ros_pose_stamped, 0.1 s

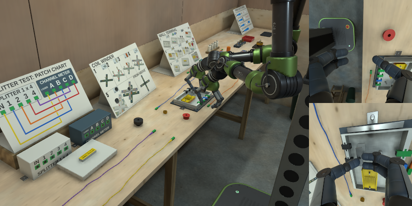R 509 -125 43, 19 -1 -98, -98 -1 -19, 3, tips 0 -10 129, 12 11 131, -12 11 131. L 322 84 92, 0 0 -100, 100 -9 0, 52, tips 0 35 132, 12 -34 133, -12 -34 133. Base. Camera -170 1295 785, 49 -73 -47, -83 -56 2
right_pose: {position: {x: 0.5087, y: -0.1249, z: 0.0433}, orientation: {x: -0.706, y: 0.702, z: -0.072, w: 0.062}}
right_gripper: {position: 0.0032}
right_thumb: {thumb_x: 0.0000, thumb_y: -0.0097, thumb_z: 0.1286}
right_index: {index_x: 0.0115, index_y: 0.0106, index_z: 0.1309}
right_middle: {middle_x: -0.0115, middle_y: 0.0106, middle_z: 0.1307}
left_pose: {position: {x: 0.3225, y: 0.0839, z: 0.0924}, orientation: {x: 0.738, y: 0.675, z: 0.000, w: 0.000}}
left_gripper: {position: 0.0517}
left_thumb: {thumb_x: 0.0000, thumb_y: 0.0350, thumb_z: 0.1321}
left_index: {index_x: 0.0115, index_y: -0.0340, index_z: 0.1331}
left_middle: {middle_x: -0.0115, middle_y: -0.0337, middle_z: 0.1335}
base: {forward: 0.0000, left: 0.0000, turn_left: 0.000}

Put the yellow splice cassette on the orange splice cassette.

right_pose: {position: {x: 0.5087, y: -0.1242, z: 0.0397}, orientation: {x: -0.706, y: 0.702, z: -0.071, w: 0.063}}
right_gripper: {position: 0.0005}
right_thumb: {thumb_x: 0.0000, thumb_y: -0.0061, thumb_z: 0.1265}
right_index: {index_x: 0.0115, index_y: 0.0082, index_z: 0.1297}
right_middle: {middle_x: -0.0115, middle_y: 0.0084, middle_z: 0.1296}
left_pose: {position: {x: 0.3224, y: 0.0838, z: 0.0924}, orientation: {x: 0.738, y: 0.675, z: 0.000, w: 0.000}}
left_gripper: {position: 0.0520}
left_thumb: {thumb_x: 0.0000, thumb_y: 0.0347, thumb_z: 0.1323}
left_index: {index_x: 0.0115, index_y: -0.0338, index_z: 0.1337}
left_middle: {middle_x: -0.0115, middle_y: -0.0339, middle_z: 0.1336}
base: {forward: 0.0000, left: 0.0001, turn_left: 0.000}
